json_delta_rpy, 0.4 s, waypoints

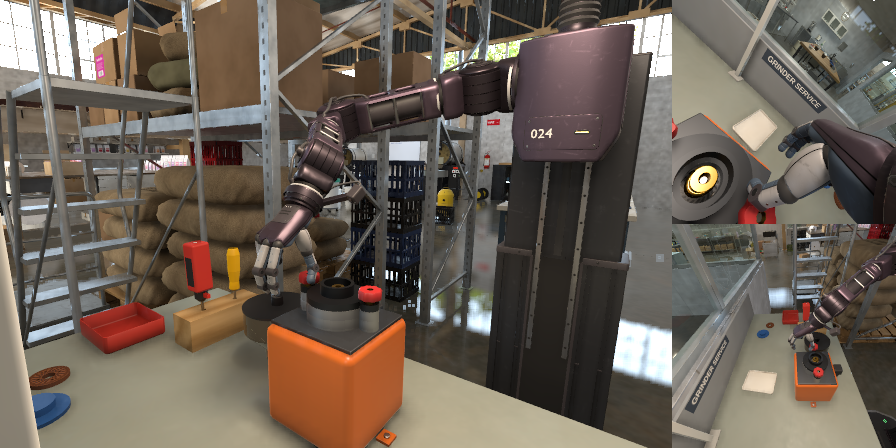R 535 -285 223, 0 0 -100, 100 0 0, 50, tips 31 6 100, 20 69 105, 5 69 105, -9 34 56, -18 33 50. Base. Camera 900 91 409, -78 -60 -18, -61 79 0

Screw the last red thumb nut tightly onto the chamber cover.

{"arm": {"position": {"x": -31.0, "y": -5.1, "z": -1.5}, "rotation": {"roll": 0.0, "pitch": 0.1, "yaw": 0.7}, "grip": 0.69, "thumb": {"thumb_x": -18.9, "thumb_y": -6.8, "thumb_z": 0.9}, "index": {"index_x": 0.0, "index_y": -0.2, "index_z": 0.0}, "middle": {"middle_x": -0.1, "middle_y": 0.7, "middle_z": 0.0}, "ring": {"ring_x": -0.1, "ring_y": 0.0, "ring_z": -0.1}, "little": {"little_x": 0.2, "little_y": 0.9, "little_z": -0.3}}, "base": {"forward": 0.4, "left": 0.0, "turn_left": 0.0}}
